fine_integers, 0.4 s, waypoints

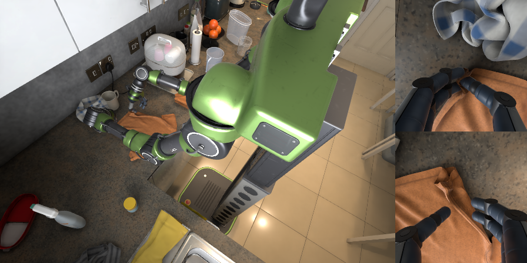R 619 9 981, 5 0 -100, -12 -99 -1, 31, tips 0 -24 146, 12 23 147, -12 24 147. L 662 184 936, 10 0 -99, 23 -97 2, 0, tips 0 7 144, 12 -4 146, -12 -3 146. Base. Camera 3 482 1903, 23 -49 -84, -84 -54 9
61917,912,98098,-31280,1828,-718,3091,0,-2449,14570,1152,2338,14685,-1152,2366,14671,66211,18407,93559,31094,3654,1571,0,0,698,14404,1151,-378,14613,-1152,-267,14642,0,0,0

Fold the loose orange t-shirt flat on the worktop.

61676,677,98178,-31310,1824,-644,3204,0,-2500,14580,1152,2411,14730,-1151,2430,14683,66285,18397,93595,31099,3656,1569,0,0,-2009,12810,1151,1747,13411,-1151,1952,13320,-8,-15,-2
